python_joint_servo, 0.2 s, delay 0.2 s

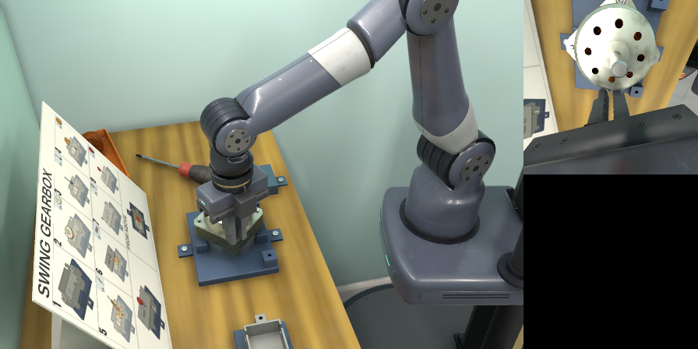R joints -24 29 82 0 70 77, 473 183 84, -1 -1 -100, -80 -60 1, 10. Torso joints 419. Base. Camera 417 885 791, 1 -77 -63, -100 0 -1
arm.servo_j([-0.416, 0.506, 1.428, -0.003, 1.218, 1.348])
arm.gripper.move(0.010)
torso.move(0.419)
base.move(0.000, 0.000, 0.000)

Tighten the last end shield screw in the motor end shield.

arm.servo_j([-0.415, 0.515, 1.417, -0.001, 1.219, 1.927])
arm.gripper.move(0.007)
